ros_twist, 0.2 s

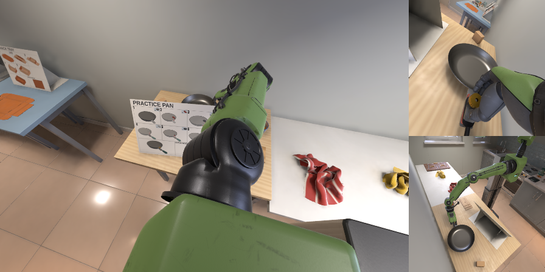R 145 -737 71, -8 2 -100, 98 -20 -8, 42, tips 15 18 124, 24 76 126, 6 75 125, -10 40 66. Base. Head -74 56. Camera 70 -69 700, 15 -54 -83, -96 -27 0

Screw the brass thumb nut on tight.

twist: {linear: {x: -0.002, y: 0.005, z: -0.003}, angular: {x: -0.64, y: 0.00, z: 1.51}}
gripper: {position: 0.043}
thumb: {thumb_x: 0.000, thumb_y: 0.000, thumb_z: 0.000}
index: {index_x: 0.000, index_y: 0.000, index_z: 0.000}
middle: {middle_x: 0.000, middle_y: 0.000, middle_z: 0.000}
ring: {ring_x: 0.000, ring_y: 0.000, ring_z: 0.000}
cmd_vel: {linear: {x: 0.000, y: 0.000}, angular: {z: 0.00}}
head: {pan: 0.00, tilt: 0.00}
